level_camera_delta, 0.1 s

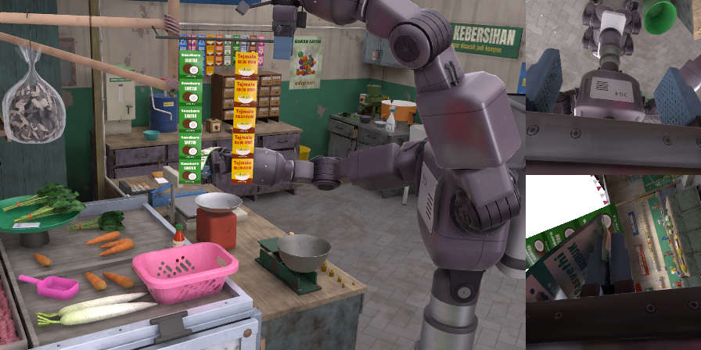R -169 502 1610, -37 -3 -93, 19 98 -10, 2. L 53 110 1329, 0 100 0, 9 0 100, 94. Camera 1727, 1 30 96, 100 -5 0

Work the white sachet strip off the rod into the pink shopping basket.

R493504504515511493498 L500500500
